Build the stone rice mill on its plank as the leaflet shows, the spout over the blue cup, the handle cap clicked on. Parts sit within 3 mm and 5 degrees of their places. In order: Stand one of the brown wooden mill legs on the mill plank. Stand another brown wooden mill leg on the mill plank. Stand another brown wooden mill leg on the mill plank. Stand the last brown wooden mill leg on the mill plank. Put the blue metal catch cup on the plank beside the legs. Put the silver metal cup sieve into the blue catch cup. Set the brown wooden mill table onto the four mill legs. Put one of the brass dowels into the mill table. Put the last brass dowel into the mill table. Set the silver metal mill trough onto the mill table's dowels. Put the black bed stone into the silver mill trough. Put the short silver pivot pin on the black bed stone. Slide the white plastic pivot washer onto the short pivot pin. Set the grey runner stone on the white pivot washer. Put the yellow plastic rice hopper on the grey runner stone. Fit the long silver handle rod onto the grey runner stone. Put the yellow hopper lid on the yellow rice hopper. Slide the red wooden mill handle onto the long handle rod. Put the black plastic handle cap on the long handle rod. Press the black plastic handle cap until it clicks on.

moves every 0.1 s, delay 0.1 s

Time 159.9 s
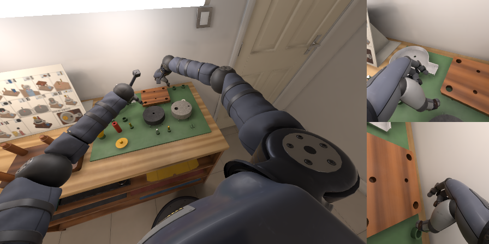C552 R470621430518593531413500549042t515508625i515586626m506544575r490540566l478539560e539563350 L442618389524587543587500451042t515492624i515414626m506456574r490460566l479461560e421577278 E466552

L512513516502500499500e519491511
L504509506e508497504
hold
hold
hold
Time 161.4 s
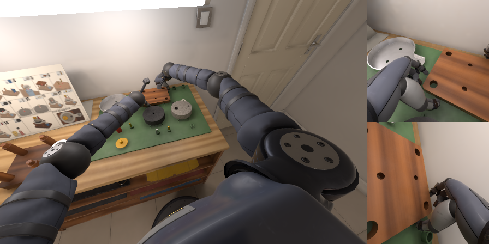C552 R470629431517593531413500550042t515508625i515586626m506544575r490540566l478539560e537567349 L443629392525586544587500451042t515492624i515414626m506456574r490460566l479461560e429576282 E466552

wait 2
Rt500503500i500498500 Lt500495500i500504500
Ri500497500 Lt500494500
Rt500503500 Li500504500
Rt500503500i500496500 Lt500496500i500505500
Lt500497500i500505500
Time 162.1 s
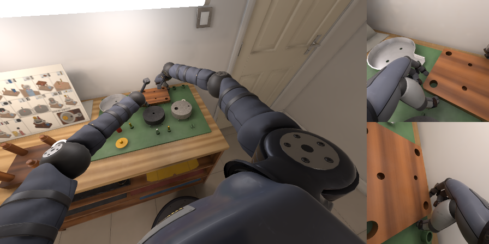C552 R470629431517593531413500550037t515511625i515582626m506544575r490540566l478539560e537567349 L443629392525586544587500451034t515486624i515419626m506456574r490460566l479461560e429576282 E466552

Rt500503500i500496500 Lt500497500i500505500
Rt500503500i500495500 Lt500497500i500505500
Ri500495500 Lt500496500i500501500
Rt500499500i500494500 Lt500495499i500505499l500500499
Rt501504499i501494499m500500499 Lt501486497i501515497m500500497r500500497l500500498
Rt501515498i501485497m500500497r500500497l501501498 Lt503477495i503524494l501500497
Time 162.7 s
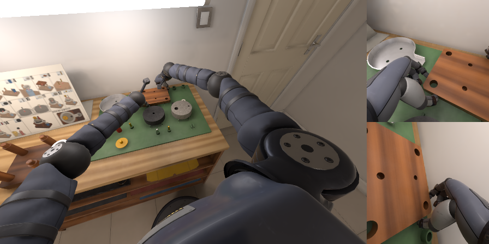C552 R470629431517593531413500550031t515513625i515576626m506544574r490540566l478539560e537567349 L443629392525586544587500451025t514481624i515426625m506456573r490460565l478461559e429576282 E466552

Rt502525495i503478494 Lt503478495i503523494m500500497r500500497
Rt503526495i503477494m500500497r500500497l501500497 Lt504477495i503522494m500500497r500500497l501499497
Rt506527494i504475493m500500497r500500497l501500498 Lt505480495i503521494m500500497r500500497
R496499496500499500500t507525494i503476493m500500497r500500497l501500498 Lt506480495m500500497r500500497l500500498
Rm500500497r500500497l500500498 Lt507480494i503522493m500500497r500500497l500500498
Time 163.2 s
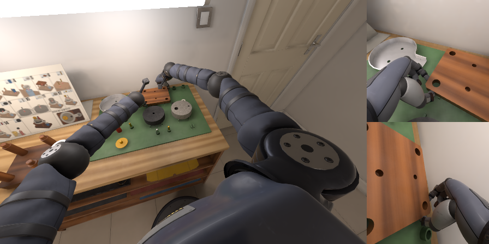C552 R471629432518593531413500550020t512522624i515569624m506544570r490540562l479539556e538567349 L442630391524587544588500452012t512472623i515434624m506456569r490460561l479460555e428576281 E466552

Rm500500497r500500497l500500498 Lt507479494m500500497l500500498
hold
Rt508521494i503482494m500500497r500501497l500501498 Lt508480494m500500497r500499498l500499498
hold
hold
R493494495m500501498r500501499l500501498 L505494503t509480494m500499499r499499499l500499499
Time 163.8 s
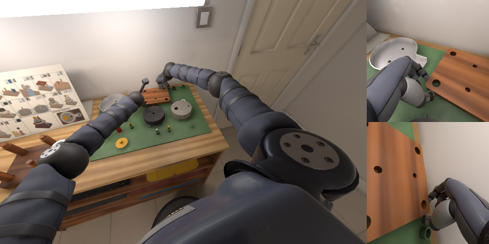C552 R472629432518593532413500550014t512525623i515565624m506544564r490541558l478540553e538567349 L442629391524587544588500452012t511472623i515434624m506456563r491459557l478459552e428576281 E466552

R492487495 L505488503
R491480494500501501500 L503480502501502499500
R488475490499502501500t508520494r499501499 L499474500501504499500r500498499
R481471483499503501500 L488470495501506500500
R474470476500505501500e498480502 L479469491501507500500e466484489
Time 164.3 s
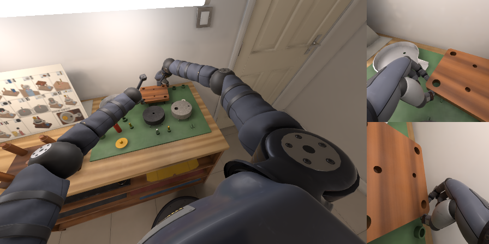C552 R470621430519593531415500552014t512525623i515565624m506545563r490542556l478541551e539563350 L439622390525587543586500450012t512472623i515434624m506455563r490458556l478458551e421573279 E466552

R467471469500507500500t509520494r500501499 L470471486501508499500e459483483
R462473464500508500500 L464474482501509499500t510480493e457486477
R459477461499508501500 L461477480501510499500e459490474
R458478460499508501500 L461478481501511499500e464491473
R458480460500508500500 L461479481501511499500e468492473
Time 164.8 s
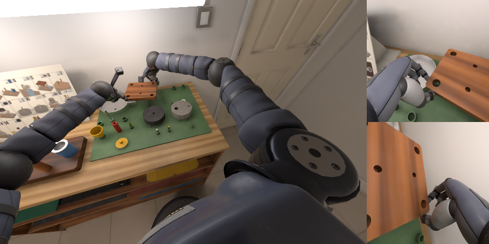C552 R454608414524593528424500565014t513526623i515565624m506545563r490543556l478541551e533554350 L416608380531587538578500437011t512471623i515434624m506455563r490457556l478458551e399566267 E466552

R457479460500508501500 L461479481501511499500e472492473
R457480458500509501500 L461480481501511499500e476492474
R457479458500509501500 L461480481501511499500
R457480458500508501500t510520494 L462480482501510499500
R458480460500508501500 L464480483501510499500t510481494
